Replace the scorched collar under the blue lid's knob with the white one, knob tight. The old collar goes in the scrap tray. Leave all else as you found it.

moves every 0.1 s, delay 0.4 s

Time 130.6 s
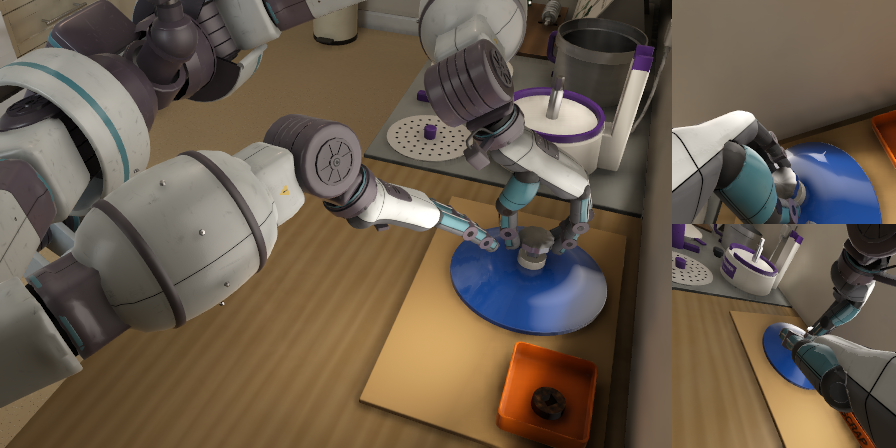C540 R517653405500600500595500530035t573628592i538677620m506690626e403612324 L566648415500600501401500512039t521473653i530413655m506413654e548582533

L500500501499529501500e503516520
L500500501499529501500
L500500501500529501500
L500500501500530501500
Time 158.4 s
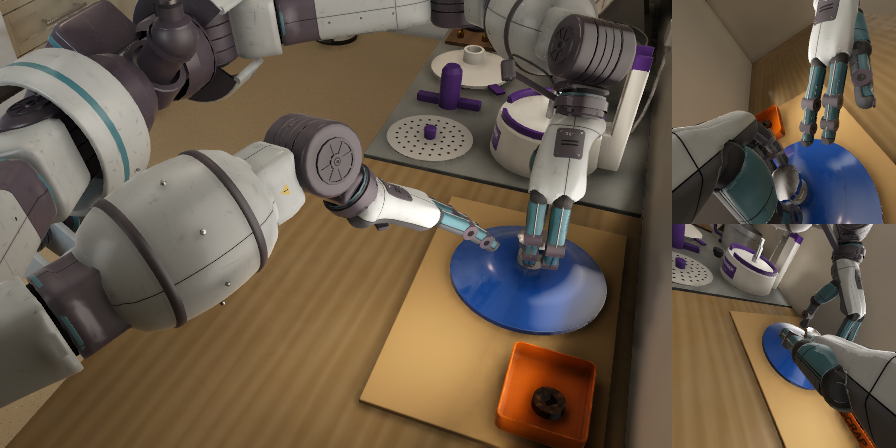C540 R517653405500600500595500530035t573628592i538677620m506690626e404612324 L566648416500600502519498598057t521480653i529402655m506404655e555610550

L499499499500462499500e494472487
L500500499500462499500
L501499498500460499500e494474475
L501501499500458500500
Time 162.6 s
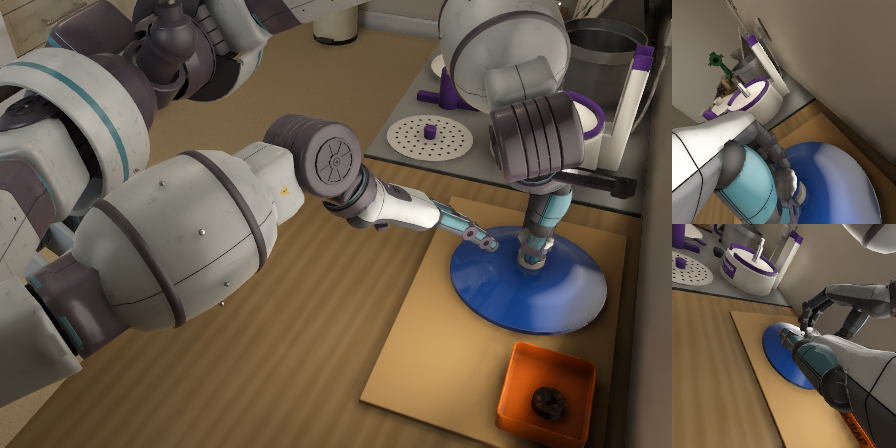C540 R517653404500600500595500530035t573628592i538677620m506690626e404612324 L566648416500600500452500412039t522472653i530413655m506413654e536572501

L498500500499545500500e524536551
L499500500499543501500e522540550
L499500501499541501500
L499500501499538500500
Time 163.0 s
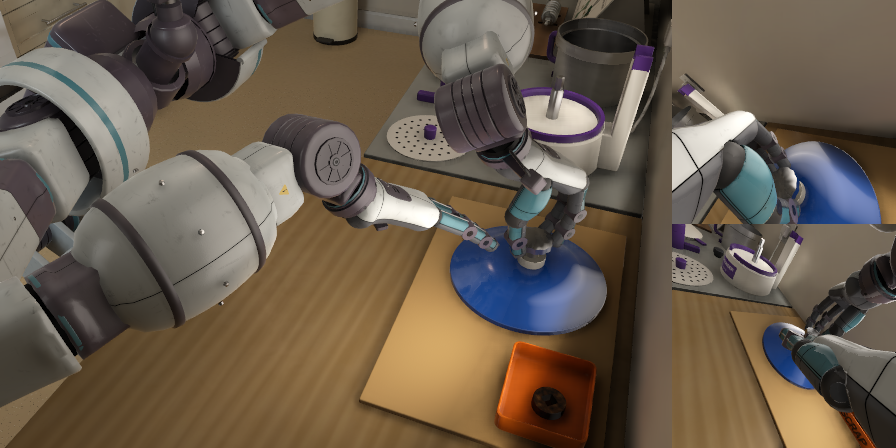C540 R517653405500600500595500530035t573628592i538677620m506690626e403612324 L566648415500600500411500454039t521472653i530413655m506413654e541571518

L499500501499535501500e505517533
L499500501499532501500
L499500501499531501500
L500500501499530501500t504474494e503516519
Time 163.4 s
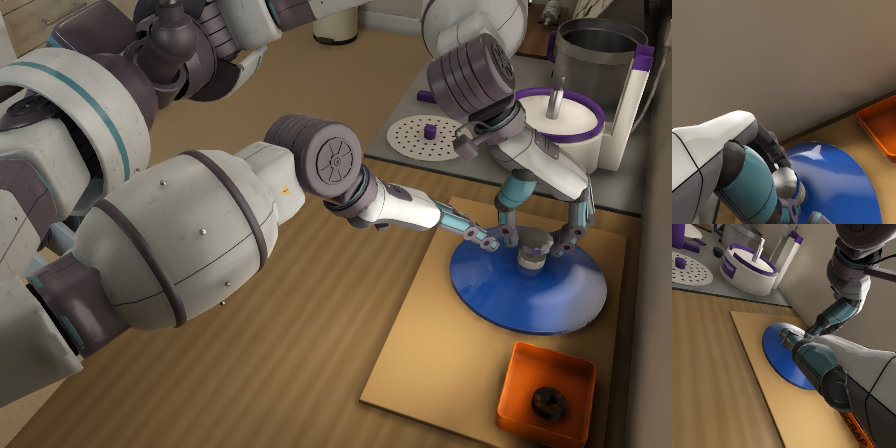C540 R517653405500600500595500530035t573628592i538677620m506690626e403612324 L566648415500600501404500527039t521472653i530413655m506413654e549585538

L500500501500529501500
L499500501500529501500
L500500501500529501500
L500500501500531501500e504520504
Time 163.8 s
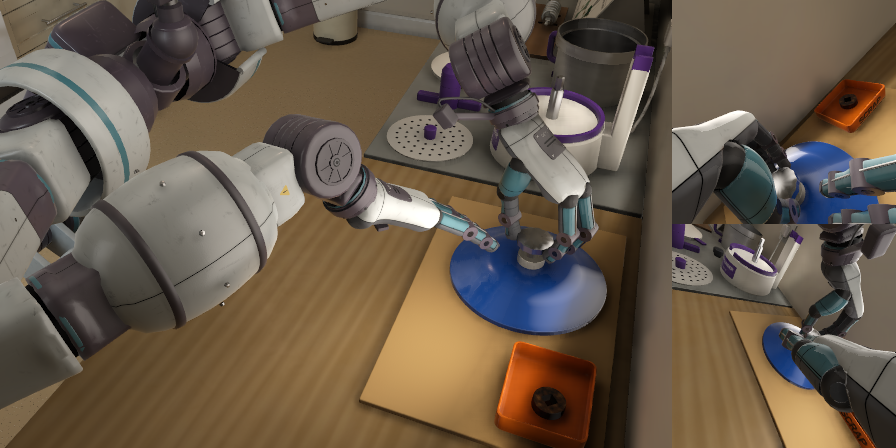C540 R517653404500600500595500530035t573628592i538677620m506690626e404613324 L565648416501600501429500570039t521472653i530413655m506413655e552592550

L500500501500533501500
L500500501500535501500
L500500501500537501500
L500501501500540501500e505523476
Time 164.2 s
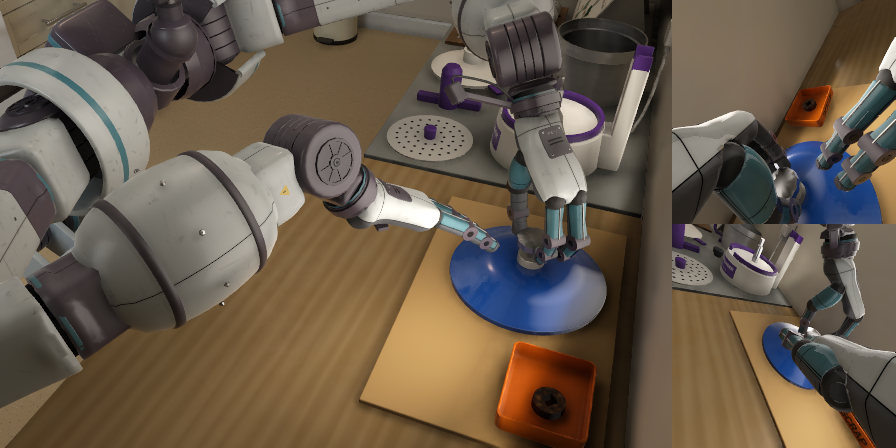C540 R517653404500600500595500530035t573628592i538677620m506690626e404612324 L565648416501600501466500594039t523472653i530413655m506413654e553600555

L500501501501542500500
L500501501501540500500
L500500501501535500500e501509464
L500500501500522500500
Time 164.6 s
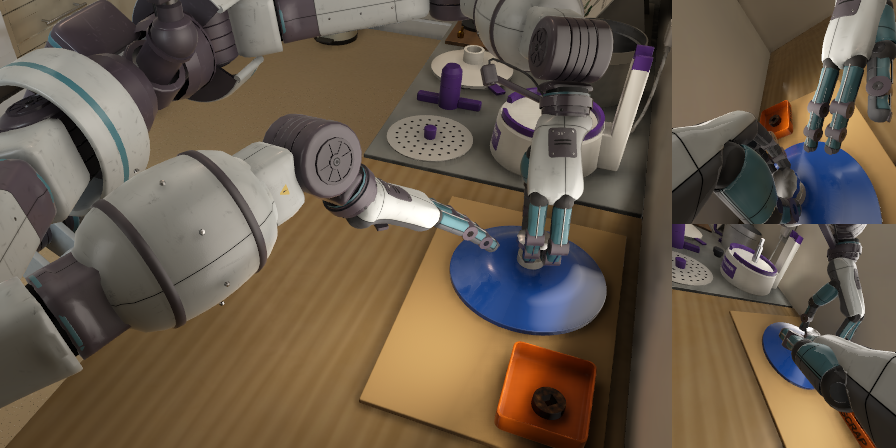C540 R517653404500600500595500530035t573628592i538677620m506690626e404612324 L565648416501600500510500599039t523472653i530413655m506413655e555611551

hold
L500500501501501500500
hold
hold
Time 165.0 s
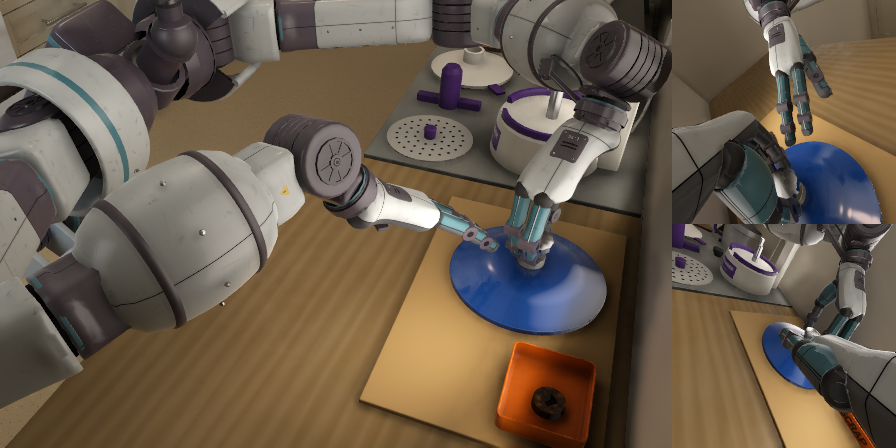C540 R517653404500600500595500530035t573628592i538677620m506690626e404612324 L565648416500600500564500577039t523472653i530413655m506413655e556617537

Lt501479495i499515496m500508498
Lt500492499i500506499m500503499
L502500501500498500500t500501500i500499500m501500500
L504500501500496500500m500499500
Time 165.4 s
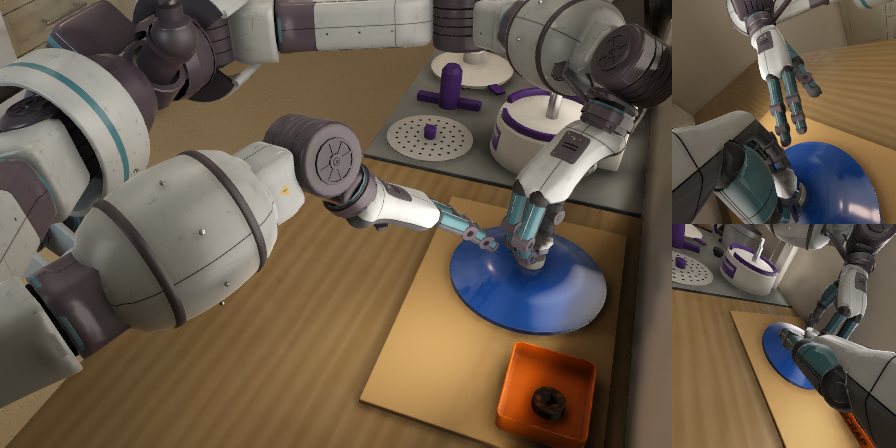C540 R517653404500600500595500530035t573628592i538677620m506690626e404612324 L565648416500600500574500567039t522472653i530413655m506413655e556618534

L503500501500491499500t500501500
L502500501500485499500t500501500i500501500m500500499
L502500501500476500500t500503500i500499500m500498500e499492527
L502500501500468500500t500506500i500494500m500494500
L501499500499462500500i499493499m500492499e497482533
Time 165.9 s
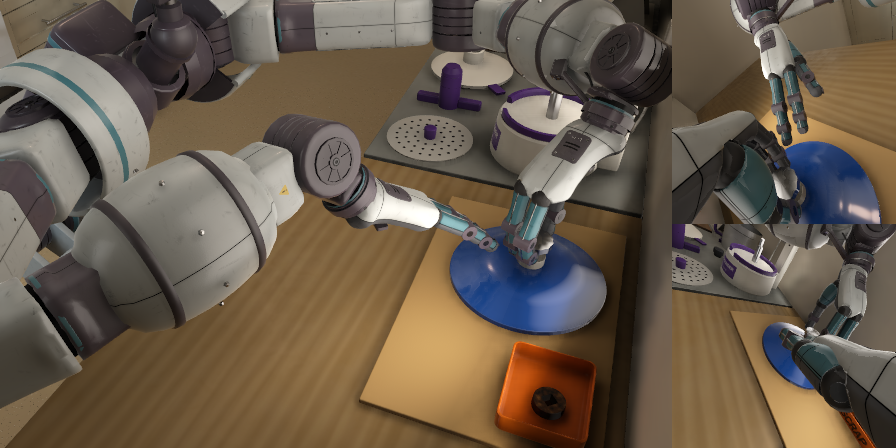C540 R517653404500600500595500530035t573628592i538677620m506690626e404612324 L566648416500600500571500570043t522473653i530410655m506411655e556618535

L500500500499460500500t499504500m500494499
L500499499499460499500i500499500m500498500
L500499499499461499500i500501500e493471519
L499499499499462499500i500502500m500501500
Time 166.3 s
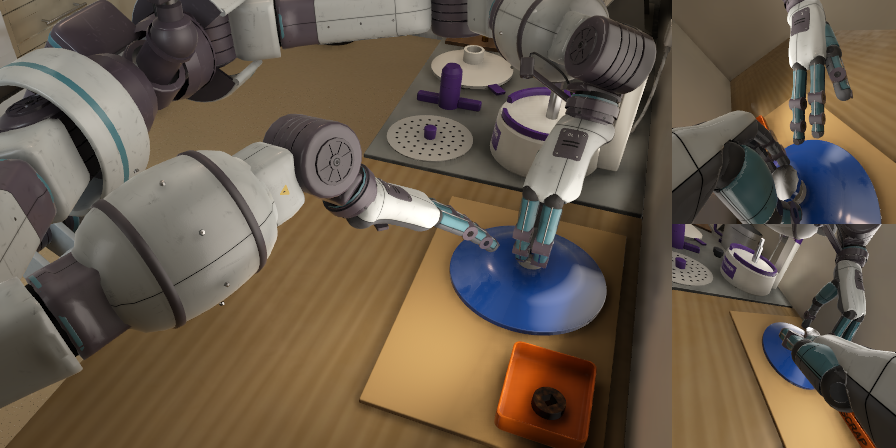C540 R517653404500600500595500530035t573628592i538677620m506690626e404612324 L566648417500600501540499592051t522477653i530406655m506407655e556614544

L499499499499462499500m500501500e493470503
L500500499499462500500
L501500499499462499500e494473488
L501500499500462499500
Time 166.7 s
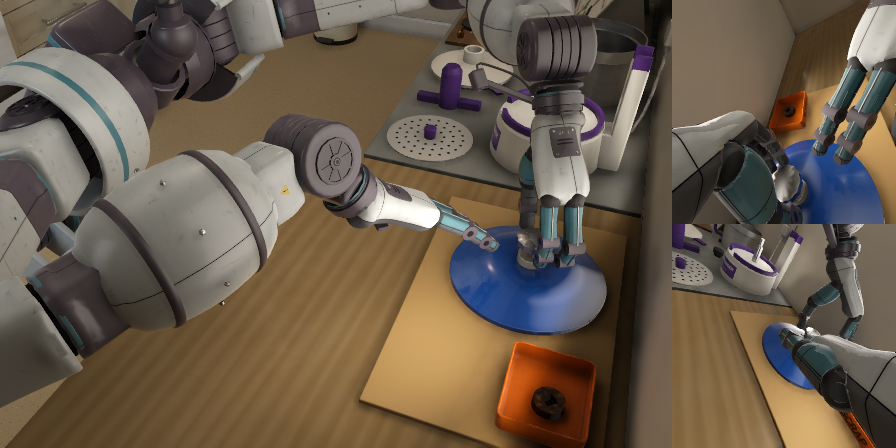C540 R517653404500600500595500530035t573628592i538677620m506690626e404612324 L566648416499600501482499598056t521480653i530403655m506403655e554604554

L500499499500461499500e494475473
L500500498500458499500
L501500498500454499500e493478458
L501500499501452499500
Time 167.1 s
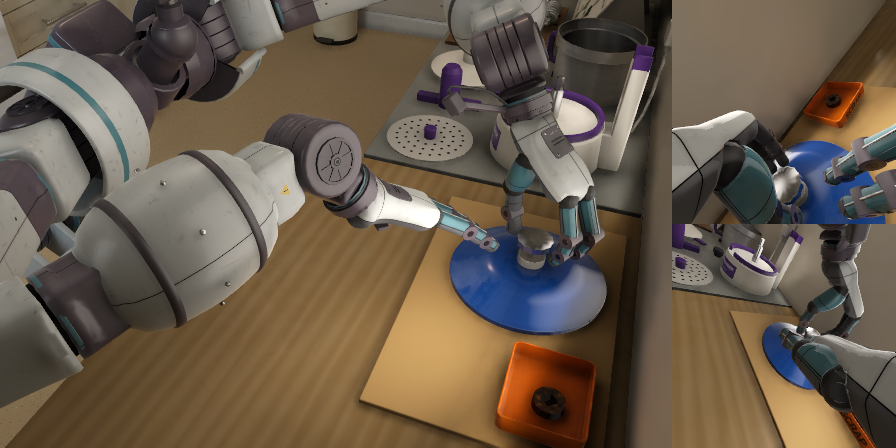C540 R517653404500600500595500530035t573628592i538677620m506690626e404612324 L567648416499600500432499573056t521480653i530404655m506404654e552592552

L501499499501449499500e490484447
L501500499501446499500
L502499499502445499500e489498442
L502500500502445499500
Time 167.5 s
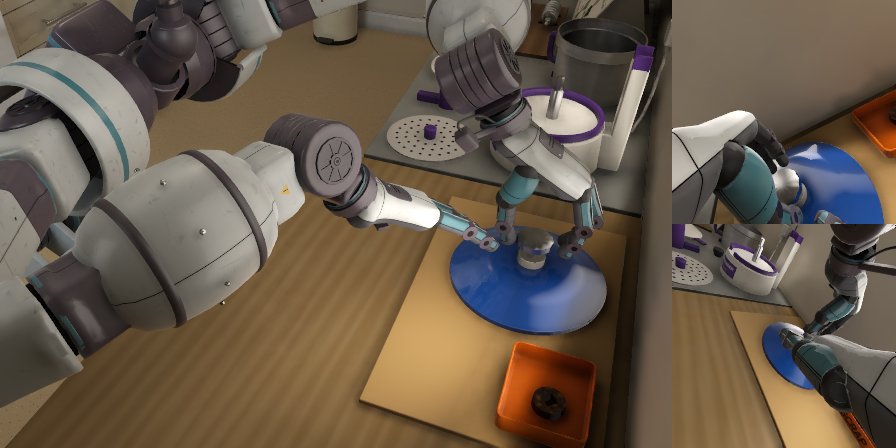C540 R517653404500600500595500530035t573628592i538677620m506690626e404612324 L567648416498600499404498526056t521480653i530404655m506404654e549583539

L501500501501444499500e486498451
L501501501501446500500e480487454
L501499500501451500500e480487461
L500498500501461500500e484491471
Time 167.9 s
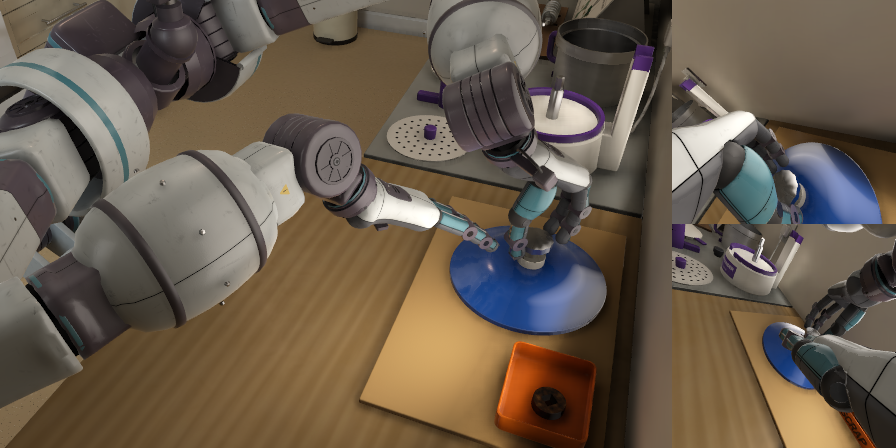C540 R517653404500600500595500530035t573628592i538677620m506690626e404612324 L567648416499600499419498442056t521480653i530404655m506404654e545580517

L501499501501479499500
L501499501501493499500
hold
hold
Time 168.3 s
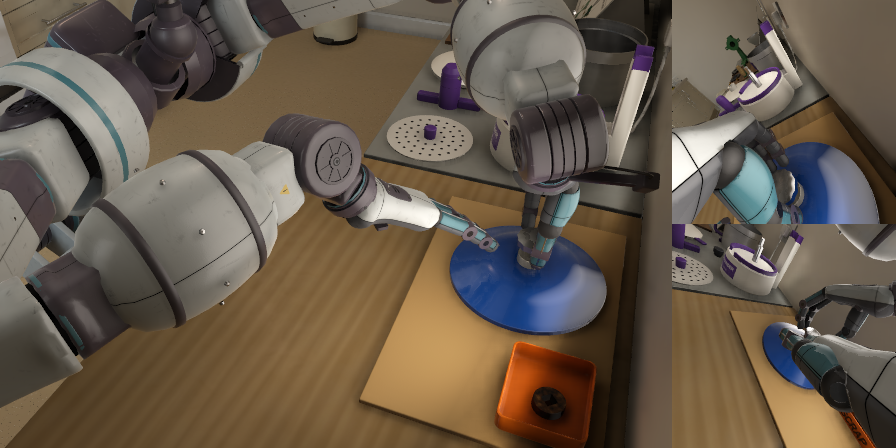C540 R517653404500600500595500530035t573628592i538677620m506690626e404612324 L567648416500600499481499402056t521480653i530404655m506404654e538578499

R506509501 L498500499t500498500i500502500m500502500
R512518503 L497501499t500495500i500505500m500505500
R513521503 L498501499m500505500
R509519501 Lt500496500i500505500m500505500
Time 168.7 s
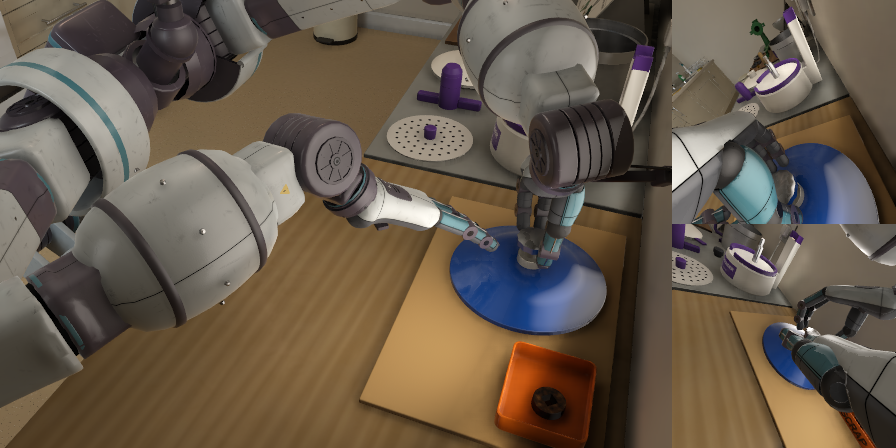C540 R517653405500600500595500530035t573628592i538677620m506690626e404612324 L567648416500600500493500400056t521480653i530404655m506404654e536577495

R502514500 Lt500496500i500505500m500505500
R496511499 Lt500496500i500505500m500505500
R494510498 Lt500501500i501500500m500505500
R495510498 Lt500491499i500505499m500503499
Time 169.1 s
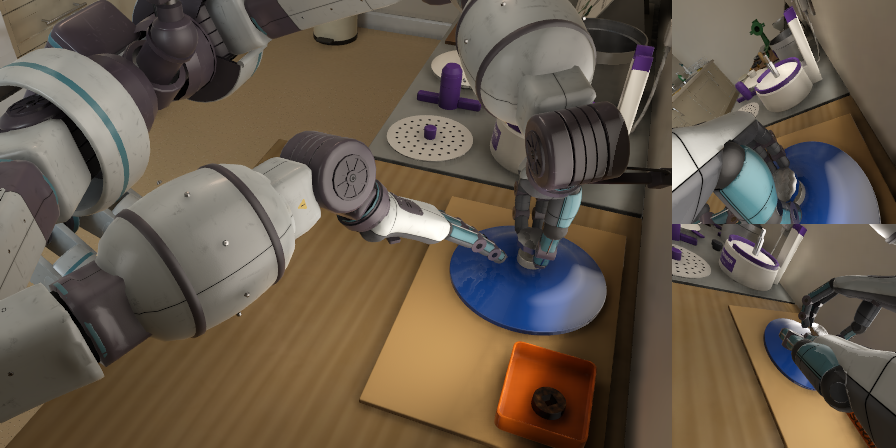C540 R521660405500600500595500530035t573628592i538677620m506690626e407613325 L567648416500600500493500400047t521476653i530409655m506409654e536577495

R497510499e497506499 Lt501481496i500512497m500505498
R497510499m501495506e500506500 Lt502472493i499517496m500507497
Rm501494507 Lm500508497
Lt502473493i499518496m501510497
